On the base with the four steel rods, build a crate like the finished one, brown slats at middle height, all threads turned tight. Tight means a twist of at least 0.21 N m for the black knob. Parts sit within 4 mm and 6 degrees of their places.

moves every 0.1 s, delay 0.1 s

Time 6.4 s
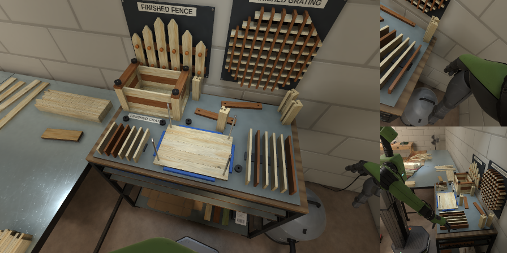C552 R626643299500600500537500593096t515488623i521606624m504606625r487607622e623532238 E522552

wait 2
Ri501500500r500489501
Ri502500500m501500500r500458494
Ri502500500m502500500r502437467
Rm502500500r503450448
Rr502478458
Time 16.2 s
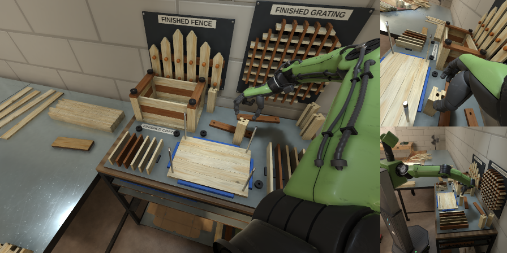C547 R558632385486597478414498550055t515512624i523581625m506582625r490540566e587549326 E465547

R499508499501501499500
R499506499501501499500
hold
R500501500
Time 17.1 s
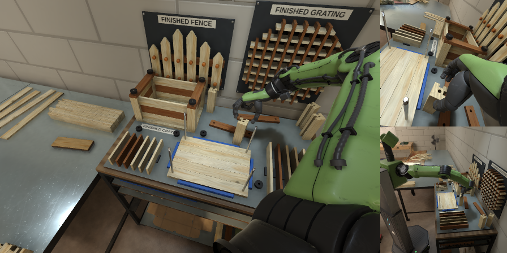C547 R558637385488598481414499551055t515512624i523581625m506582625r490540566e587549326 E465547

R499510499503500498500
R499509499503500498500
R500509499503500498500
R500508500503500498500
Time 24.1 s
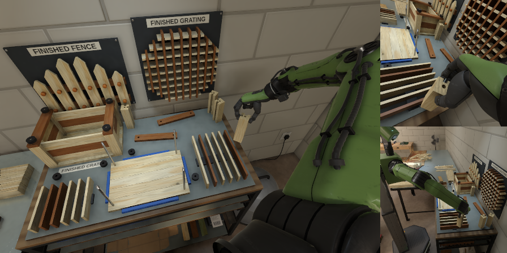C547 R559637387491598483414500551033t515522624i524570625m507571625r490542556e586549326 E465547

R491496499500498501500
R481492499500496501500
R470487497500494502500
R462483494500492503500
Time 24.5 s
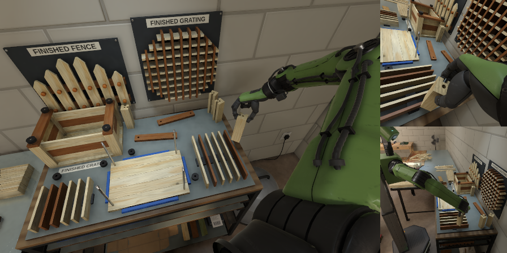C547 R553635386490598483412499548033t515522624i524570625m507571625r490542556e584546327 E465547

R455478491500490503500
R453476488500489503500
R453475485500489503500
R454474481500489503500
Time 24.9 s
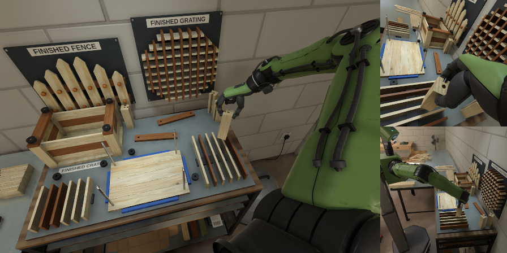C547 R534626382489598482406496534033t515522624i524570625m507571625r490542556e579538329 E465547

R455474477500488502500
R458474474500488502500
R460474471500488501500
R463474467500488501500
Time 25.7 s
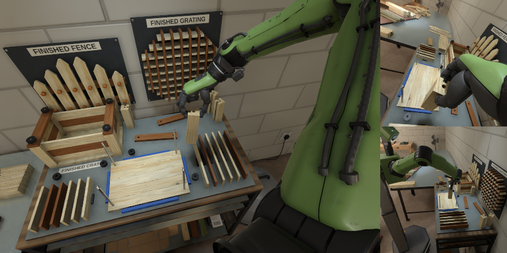C547 R502605356495598479400495499033t515522624i524570625m507571625r490542556e566516326 E465547

R482484451500487496500
R487491451500488496500
R493504463501492497500e490488494
R498516476501496499500e493496504
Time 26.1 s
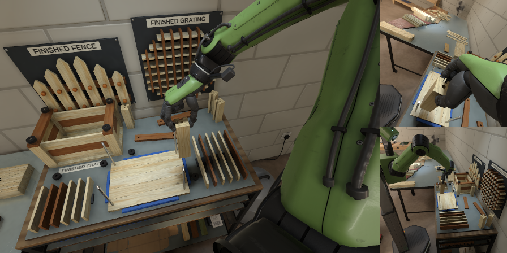C547 R495598336505598480402501481033t516522624i525569626m506570626r490543556e560505321 E465547

R500519490501499500500
R501517497501500500500
R501510500501501500500
R500507499
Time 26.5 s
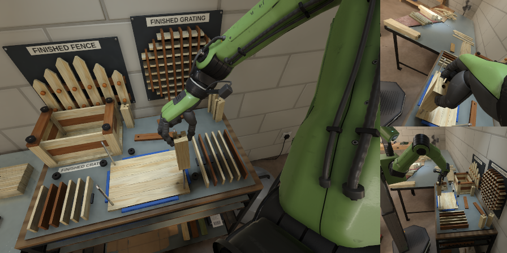C547 R495607332506598482402502479033t516522624i525570626m506570626r490543556e559508323 E465547

hold
hold
hold
R500501501501500501500
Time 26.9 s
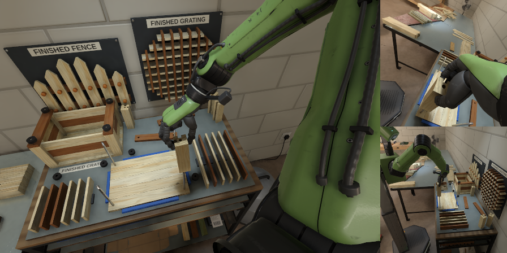C547 R495608332506598483402502480033t516522624i525570626m506570626r490543556e559509324 E465547

R500503501502500502500
R500502501
hold
R499500500
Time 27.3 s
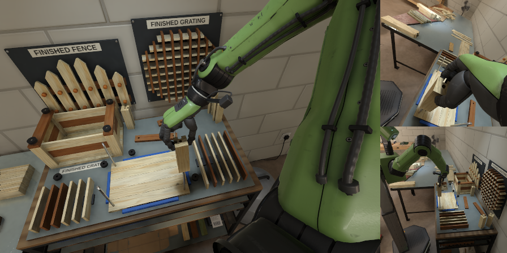C547 R495610332504599484402501480033t516522624i525569626m506570626r490543556e560511325 E465547

hold
R500499499
R500500499500499500500
R501501498500499501500
hold
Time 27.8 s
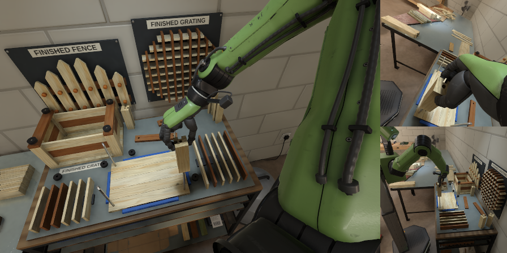C547 R495610332504599485402501479033t516522624i525569626m506570626r490543556e560511325 E465547

hold
R500502500
R500505499
R500506499501500501500
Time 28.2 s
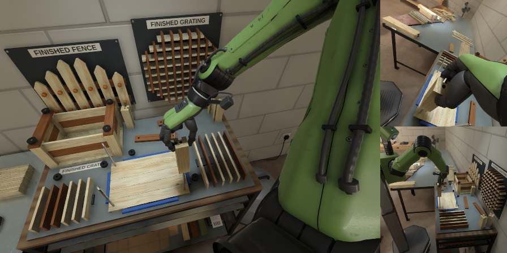C547 R495611332503599484402500479033t516522624i525569626m506570626r490543556e561512326 E465547

R501506499
R501505499
R500504499
R499502500502500501500
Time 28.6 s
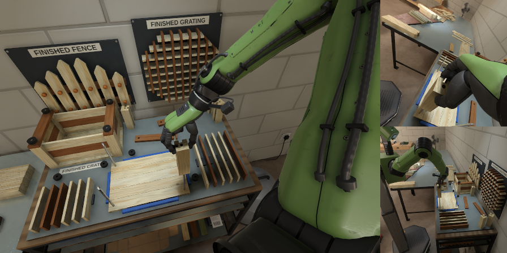C547 R495614331503599485402499479033t516522624i525570626m506570626r490543556e561513326 E465547

R498501500503500503500
R498502500504500503500
R498503500504500503500
R498503500503500502500
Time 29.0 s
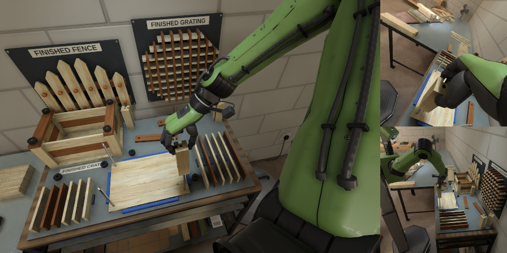C547 R495615332500599489402497479033t516522624i525570626m506570626r490543556e563514327 E465547

R499503499
R499503499
R500503499
R501503499499500500500
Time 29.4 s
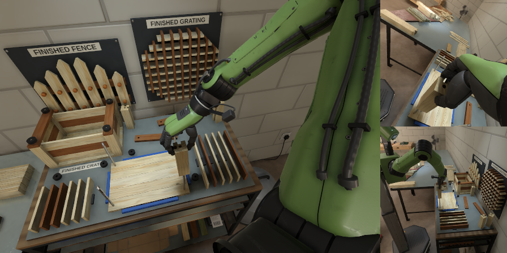C547 R494616332498600492402496479033t516522624i525570626m506570626r490543556e564515327 E465547

R502503499498500499500t501513498i498492498m500493497
R502502499498500498500
R502502499498500498500
hold
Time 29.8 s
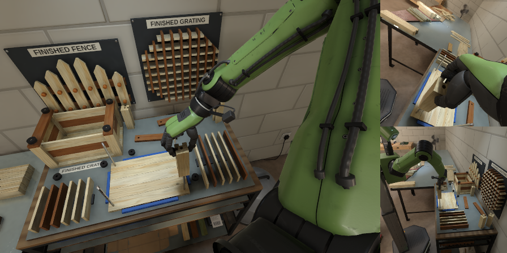C547 R495617331500599490402498479033t516521624i524569626m506570625r490543556e563515327 E465547

hold
R500500500
hold
hold
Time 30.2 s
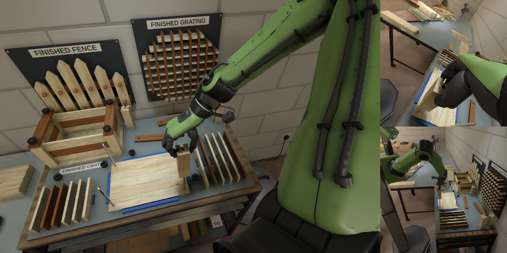C547 R496618331501599489402498479033t516521625i524569626m506569625r490543556e562516328 E465547

R499503500e500503500
R499509500e500509500
R500516500e499516500
R500521500e500520501
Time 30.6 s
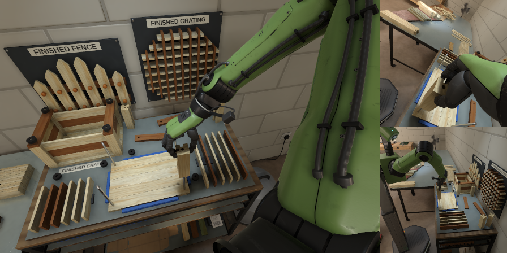C547 R496618331501599489402498479033t516521625i524569626m506569625r490543556e562517328 E465547

R499526500e500524501
R499527500e500525501
R499525500e500524501
R499523500e500522500
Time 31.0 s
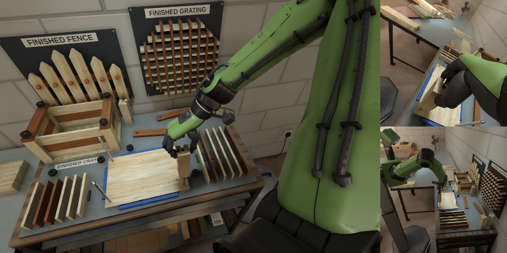C547 R496619331501599489402498479033t516521625i524569626m506569625r490543556e563518328 E465547

R498523500e500522500
R499523500e499522500
R499523500e499522500
R499524500e500523500
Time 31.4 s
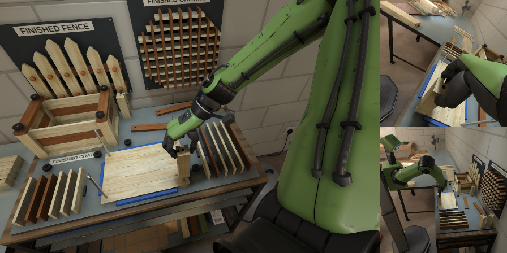C547 R496619331501599489402498479033t516521625i524569626m506570625r490543556e563518328 E465547

R499523500e500522500
R499522500e500522500
R499519500e499520499
R499514500e499516498
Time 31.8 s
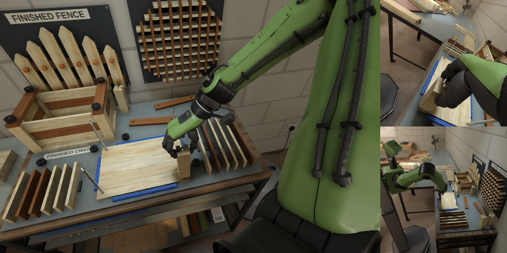C547 R496619331501599489402498479033t516521625i524569626m506570625r490543556e563518328 E465547

R499507500
hold
Rt500514497i500493498m500495498
hold
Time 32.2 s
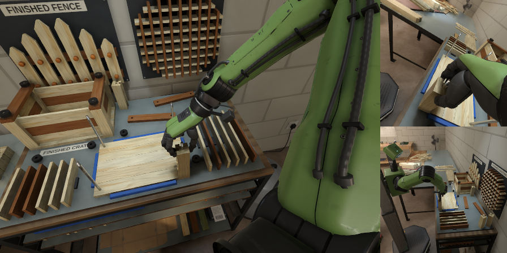C547 R496618331501599489402498479033t516521625i524569626m506570625r490543556e562516328 E465547

hold
Rt500512498i499494499
Rt500505499i499497499m500497499
Rt500499500i499500500m499500500
Rt500498500i500502500m500502500
Rt500497500i500503500m500503500
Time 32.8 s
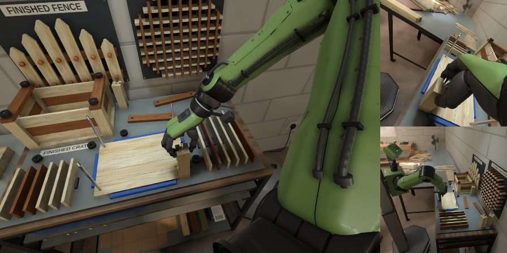C547 R496618331501599489402498479036t515520624i524570625m506571625r490543556e562516328 E465547

Rt500497500i501504500m500504500
Rt500494500i500508500m500506500r500499503
Rt500496500m500506501r500498506
Rr500497507
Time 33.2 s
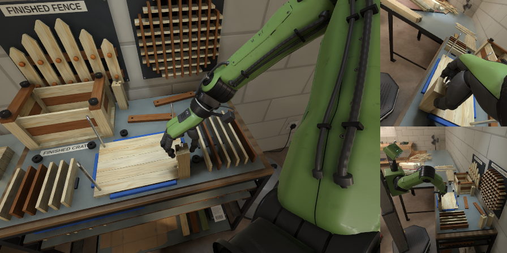C547 R496618331501599489402498479048t515514624i524578626m506577625r490542559e562516328 E465547

Rr500498506
Rr500499504
hold
hold
R500499500
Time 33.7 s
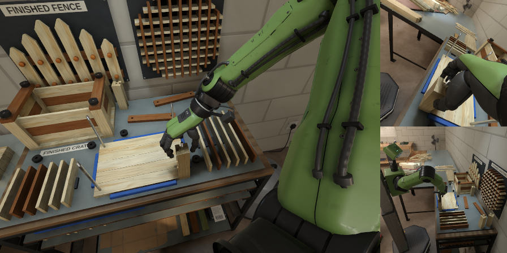C547 R496618331501599489402498479050t515514624i524579625m506579626r490540565e562516328 E465547

R500494500r500500501e500494500
R500486500e499486500
R500479499e499479500
R500474499e500476499
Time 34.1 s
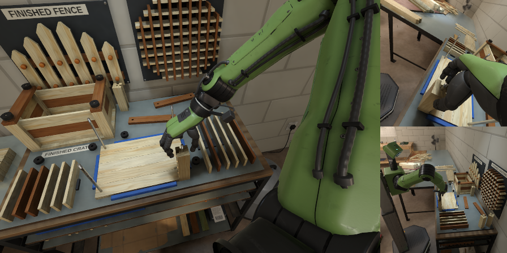C547 R496617331501599489402498479050t515514624i524579625m506579626r490540566e562516327 E465547

R500471500e499474498
R501474500e499476499
R501477500e500477500
R501478499e500478500
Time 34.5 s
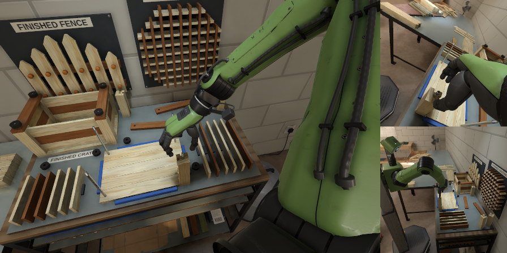C547 R495616331501599488402498479050t515514624i524579625m506579626r490540566e562516327 E465547

R501481499e500480501
R501489499e500487502
hold
hold
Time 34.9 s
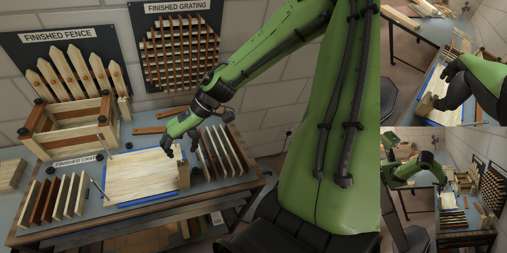C547 R496618331501599489402498479050t515514624i524579625m506579626r490540566e562516328 E465547

hold
hold
hold
R500499500 B500500502
B501500508
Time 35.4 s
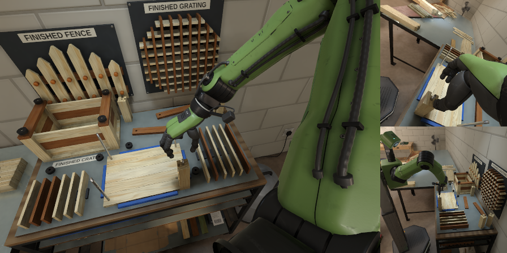C547 R496618331501599489402498479050t515514624i524579625m506579626r490540566e562516328 E465547

B502500518
B503500528
B503500538
B504500547
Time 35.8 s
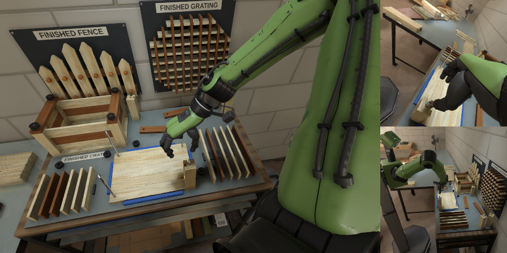C547 R496618331500599489402498479050t515514624i524579625m506579626r490540566e564516327 E465547

B505500555
B506500562
R499500500 B506500568
B507500573
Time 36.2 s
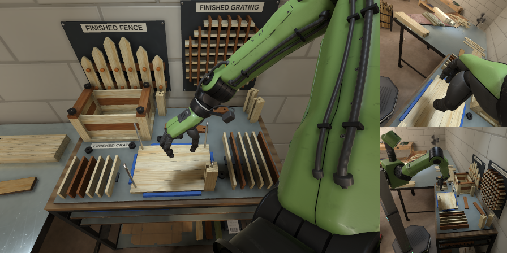C547 R496618331501599489402498479050t515514624i524579625m506579626r490540566e562516328 E465547

B507501577
B508501580
B508501582
B508501581
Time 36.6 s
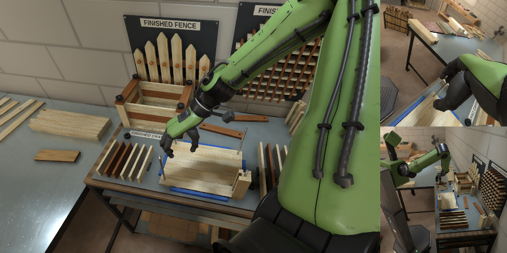C547 R496618331501599489402498479050t515514624i524579625m506579626r490540566e566516326 E465547

B507501581
R500499499 B507501578
B507501576
B507501571
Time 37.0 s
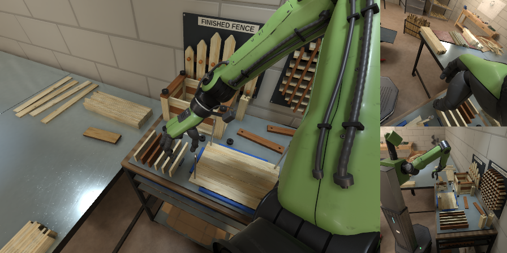C547 R496617331501599488402498479050t515514624i524579625m506579626r490540566e562516328 E465547

B506501565
B505500557
B505500550
B504500542
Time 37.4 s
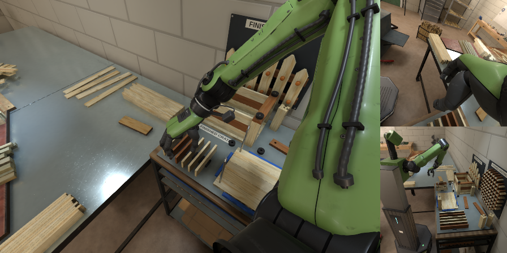C547 R496618331501599488402498479050t515514624i524579625m506579626r490540566e565516326 E465547

R500500500 B503500533
B502500524
B501500514
hold
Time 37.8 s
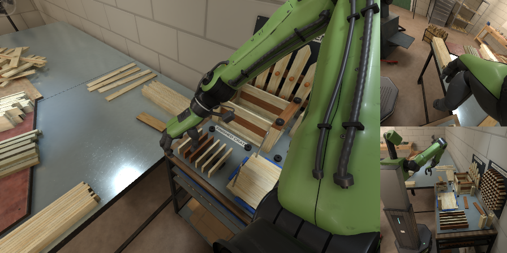C547 R496618331501599489402498479050t515514624i524579625m506579626r490540566e563516327 E465547

hold
hold
hold
hold
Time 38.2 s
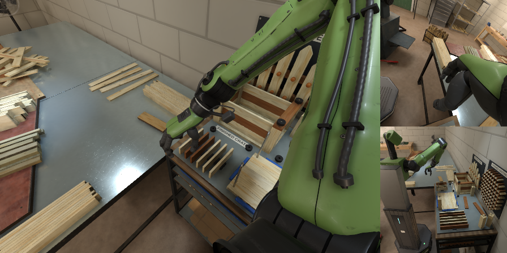C547 R496618331501599489402498479050t515514624i524579625m506579626r490540566e562516328 E465547

R500499500
R500494500e500494500
R500490500e500490500
R500491500e500491500
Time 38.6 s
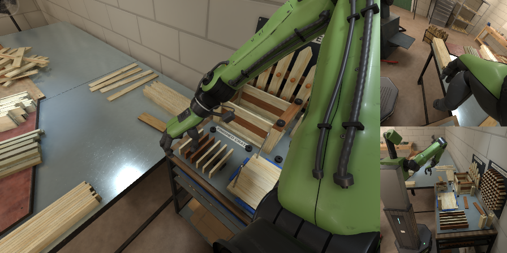C547 R496617331501599489402498479050t515514624i524579625m506579626r490540566e562516327 E465547

R500496499
hold
hold
hold
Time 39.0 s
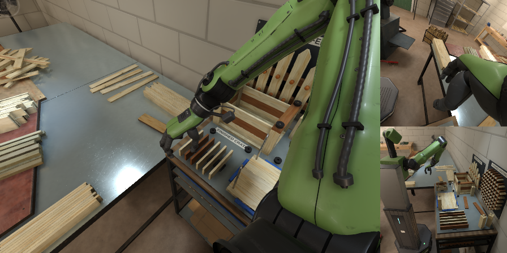C547 R496618331501599489402498479050t515514624i524579625m506579626r490540566e562516328 E465547

R500498509500503501500
R501497520499507502500
R503496529498511503500
R505496535498513504500
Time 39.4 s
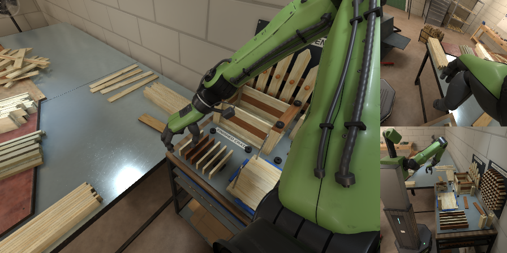C547 R496617339497599487401495488050t515514624i524579625m506579626r490540566e566518328 E465547

R509494542498515504500
R512493547497517505500
R516491548497518505500
R520490548497518505500
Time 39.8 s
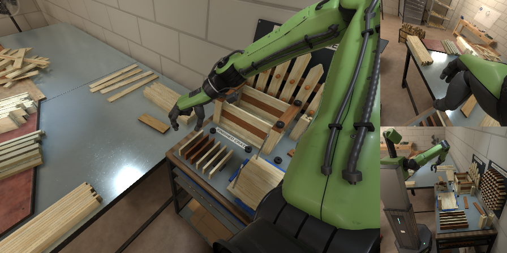C547 R501613358486598485402488513050t515514624i524579625m506579626r490540566e574525327 E465547

R524489547497518505500
R527490546497518505500
R531488544497517505500
R534488542496516504500
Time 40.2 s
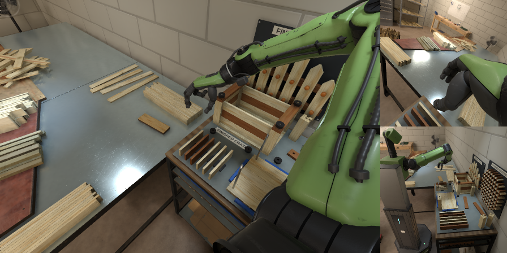C547 R512609377475596485410482539050t515514624i524579625m506579626r490540566e581531325 E465547

R538489538495515504500
R542491533494515504500
R547494527492514503500
R550499520490512503500
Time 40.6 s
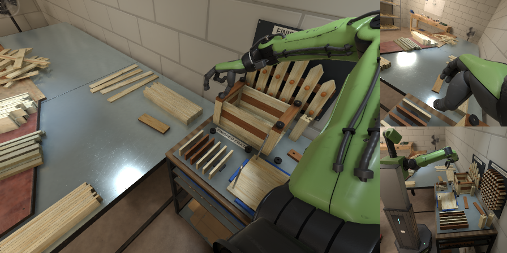C547 R530605392466592482422482559050t515514624i524579625m506579626r490540566e585537324 E465547

R552505511489511502500
R553510503488510502500
R553513496488509502500
R551517490487508501500
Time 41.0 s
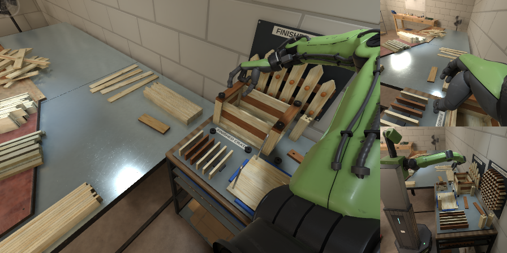C547 R552608393458587473432490573050t515514624i524579625m506579626r490540566e589545323 E465547

R550517486487508501500
R549516483487508501500
R549515479488508501500
R548514477488509501500
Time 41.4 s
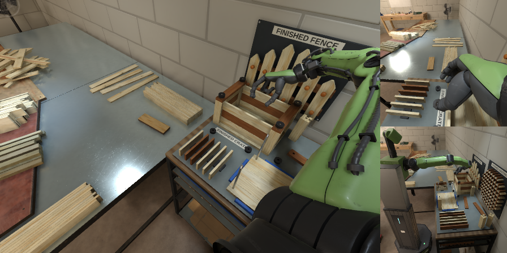C547 R574615386453580463442504581050t515514624i524579625m506579626r490540566e593553321 E465547

R547514474489510502500
R546513473490510502500
R546513472490512501500
R546513472491514501500
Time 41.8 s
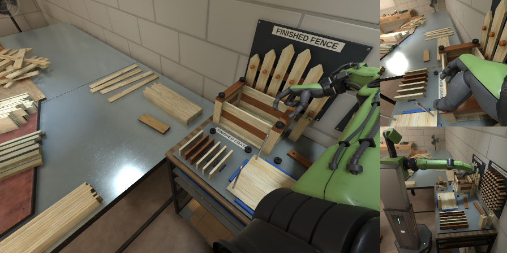C547 R594620375444572459456515588050t515514624i524579625m506579626r490540566e598561315 E465547

R543514475493516502500
R540514478495517502500
R535515483497518502500
R531517489499518502500
